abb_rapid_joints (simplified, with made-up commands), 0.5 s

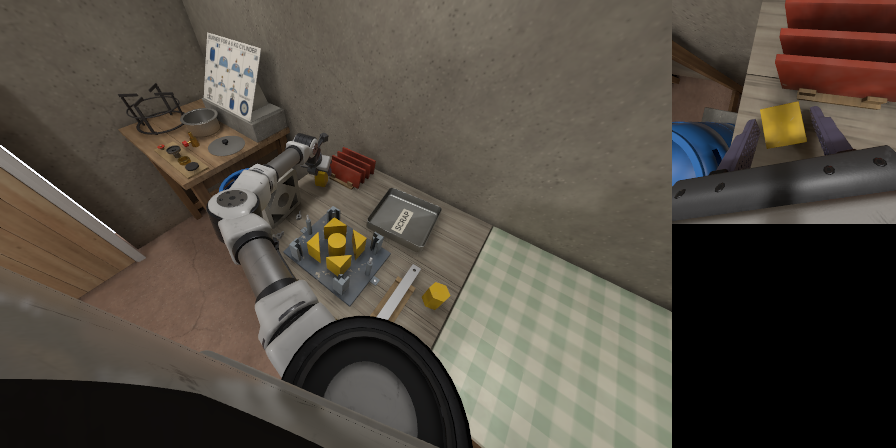R joints -60 86 100 63 92 48 -5, 921 316 845, 53 2 -85, 2 -100 -1, 62. Torso joints 647. Base. Camera 242 24 1432, 59 20 -79, 32 -95 0
MoveAbsJ [-60.5,86.3,99.7,63.1,92.2,47.6,-5.1], v10, fine, tool0;
g_MoveTo 62.4;
Set_torso [646.9];
Set_base [0.0,0.0,0.0];

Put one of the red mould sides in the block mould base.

MoveAbsJ [-59.4,85.1,99.9,61.1,92.1,47.1,-4.1], v30, fine, tool0;
Set_base [-0.2,0.3,0.0];
